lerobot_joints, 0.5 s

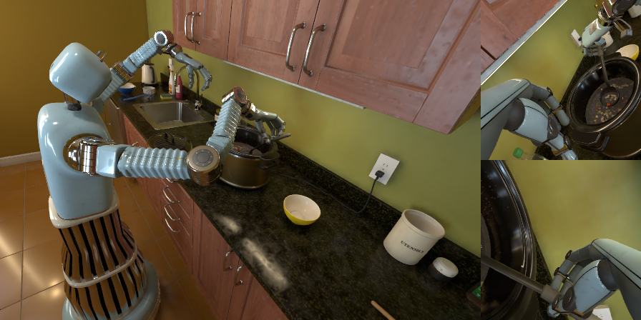R joints 80 63 -39 89 44 -87 14, 678 -309 267, 5 -52 -85, 100 8 1, 16, tips 17 72 126, 25 105 127, 7 105 127, -12 105 122, -28 101 106. L joints 101 69 -45 86 104 -80 3, 555 115 384, 0 0 -100, -71 71 0, 46, tips 16 -58 127, 25 -120 127, 6 -121 127, -11 -121 123, -27 -124 106. Torso joints 371. Camera 25 -849 652, 58 63 -52, 78 -61 13
{"right_j1.pos": 80.0, "right_j2.pos": 63.2, "right_j3.pos": -39.0, "right_j4.pos": 89.2, "right_j5.pos": 43.5, "right_j6.pos": -86.7, "right_j7.pos": 13.6, "right_grip.pos": 15, "right_thumb_x.pos": 16.6, "right_thumb_y.pos": 72.3, "right_thumb_z.pos": 126.4, "right_index_x.pos": 25.1, "right_index_y.pos": 104.8, "right_index_z.pos": 127.5, "right_middle_x.pos": 6.8, "right_middle_y.pos": 104.6, "right_middle_z.pos": 127.0, "right_ring_x.pos": -11.5, "right_ring_y.pos": 104.9, "right_ring_z.pos": 122.3, "right_little_x.pos": -27.6, "right_little_y.pos": 101.3, "right_little_z.pos": 106.4, "left_j1.pos": 100.7, "left_j2.pos": 69.0, "left_j3.pos": -44.6, "left_j4.pos": 86.0, "left_j5.pos": 104.1, "left_j6.pos": -79.7, "left_j7.pos": 3.5, "left_grip.pos": 42, "left_thumb_x.pos": 16.4, "left_thumb_y.pos": -58.2, "left_thumb_z.pos": 127.4, "left_index_x.pos": 24.5, "left_index_y.pos": -120.0, "left_index_z.pos": 127.3, "left_middle_x.pos": 6.0, "left_middle_y.pos": -120.6, "left_middle_z.pos": 127.1, "left_ring_x.pos": -11.3, "left_ring_y.pos": -121.1, "left_ring_z.pos": 122.6, "left_little_x.pos": -27.4, "left_little_y.pos": -123.8, "left_little_z.pos": 106.4, "t1.pos": 370.9}

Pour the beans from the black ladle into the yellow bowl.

{"right_j1.pos": 91.2, "right_j2.pos": 56.0, "right_j3.pos": -50.4, "right_j4.pos": 90.9, "right_j5.pos": 30.8, "right_j6.pos": -98.6, "right_j7.pos": 8.5, "right_grip.pos": 1, "right_thumb_x.pos": 18.4, "right_thumb_y.pos": 87.3, "right_thumb_z.pos": 119.5, "right_index_x.pos": 23.8, "right_index_y.pos": 94.8, "right_index_z.pos": 125.1, "right_middle_x.pos": 6.5, "right_middle_y.pos": 98.5, "right_middle_z.pos": 125.6, "right_ring_x.pos": -11.5, "right_ring_y.pos": 103.4, "right_ring_z.pos": 121.6, "right_little_x.pos": -27.7, "right_little_y.pos": 101.9, "right_little_z.pos": 106.4, "left_j1.pos": 100.6, "left_j2.pos": 69.0, "left_j3.pos": -44.6, "left_j4.pos": 86.0, "left_j5.pos": 104.1, "left_j6.pos": -79.7, "left_j7.pos": 3.4, "left_grip.pos": 42, "left_thumb_x.pos": 16.5, "left_thumb_y.pos": -58.0, "left_thumb_z.pos": 127.2, "left_index_x.pos": 24.5, "left_index_y.pos": -120.1, "left_index_z.pos": 127.3, "left_middle_x.pos": 6.0, "left_middle_y.pos": -120.8, "left_middle_z.pos": 127.1, "left_ring_x.pos": -11.3, "left_ring_y.pos": -121.3, "left_ring_z.pos": 122.7, "left_little_x.pos": -27.3, "left_little_y.pos": -124.0, "left_little_z.pos": 106.3, "t1.pos": 370.9}
